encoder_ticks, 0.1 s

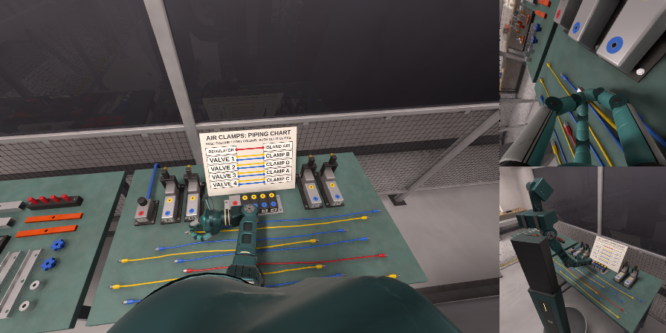R joints 38 14 59 89 -100 73, 469 -24 59, 37 69 -62, -29 -55 -79, 0, tips 0 -1 151, 10 6 152, -10 6 152. Torso joints 791. Base. Head -34 51. Camera 94 -43 830, 52 -35 -78, -56 -83 0
2483,2212,2721,3058,905,2883,0,0,-1,151,10,6,152,-10,6,152,791,0,0,2048,1661,2627

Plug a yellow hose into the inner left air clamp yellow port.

2472,2208,2729,3062,915,2887,0,0,11,144,-7,-4,141,6,-4,141,791,0,0,2048,1662,2628
